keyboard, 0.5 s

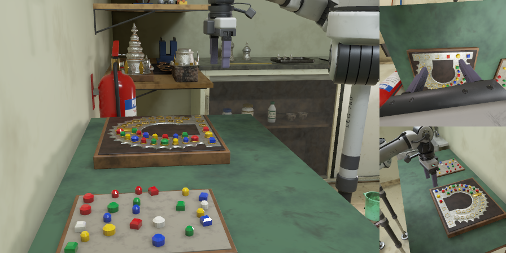R 85 126 1098, 0 100 1, 31 0 -95, 76. Base. Camera 364, 0 28 96, 100 -1 0

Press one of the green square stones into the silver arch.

> a25 f25 s116 q17 x54
